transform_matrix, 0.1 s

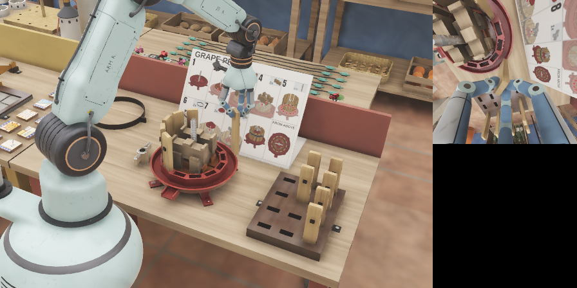R 440 -200 220, -2 0 -100, 66 -75 -1, 7, tips 0 -18 146, 6 6 143, -5 6 144. Base. Camera -660 -647 946, 74 35 -58, 44 -90 2
matrix: 0.747 0.665 -0.021 0.440 0.665 -0.747 -0.005 -0.200 -0.019 -0.010 -1.000 0.220; gripper: 0.007; thumb: 0.000 -0.018 0.146; index: 0.006 0.006 0.143; middle: -0.005 0.006 0.144
base: 0.000 0.000 0.000

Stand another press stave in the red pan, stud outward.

matrix: 0.459 0.888 -0.022 0.452 0.888 -0.459 -0.004 -0.157 -0.014 -0.017 -1.000 0.227; gripper: 0.005; thumb: 0.000 0.006 0.132; index: -0.004 -0.010 0.133; middle: 0.007 -0.013 0.131
